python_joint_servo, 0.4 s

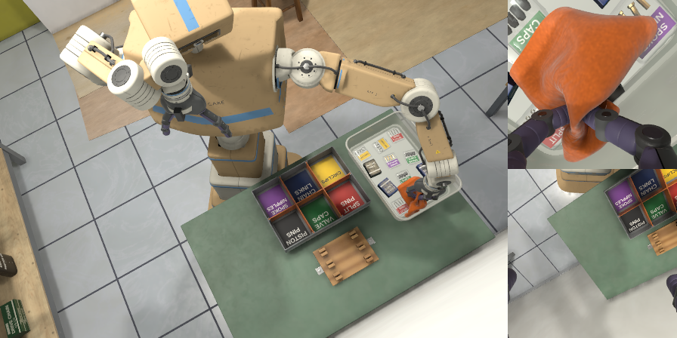R joints 154 -18 -124 51 69 108 -146, 255 45 618, 9 0 -100, 0 100 0, 126, tips 0 -74 146, 0 74 147. L joints 62 81 -114 64 -39 16 -19, 194 671 47, 0 0 -100, 20 98 0, 1, tips 0 -2 143, 0 -20 144. Torso joints 644. Base. Camera 658 330 1440, -36 -16 -92, -10 99 -13
right.servo_j([2.688, -0.311, -2.162, 0.888, 1.196, 1.887, -2.550])
right.gripper.move(0.126)
right.move_thumb(0.000, -0.074, 0.146)
right.move_index(0.000, 0.074, 0.147)
left.servo_j([1.078, 1.408, -1.997, 1.119, -0.679, 0.281, -0.333])
left.gripper.move(0.001)
left.move_thumb(0.000, -0.002, 0.143)
left.move_index(0.000, -0.020, 0.144)
torso.move(0.644)
base.move(0.000, 0.000, 0.000)

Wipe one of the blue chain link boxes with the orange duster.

right.servo_j([2.691, -0.310, -2.161, 0.892, 1.198, 1.886, -2.548])
left.servo_j([1.032, 1.442, -1.999, 1.113, -0.633, 0.308, -0.351])
left.gripper.move(0.000)
left.move_thumb(0.000, -0.026, 0.126)
left.move_index(0.000, 0.018, 0.123)
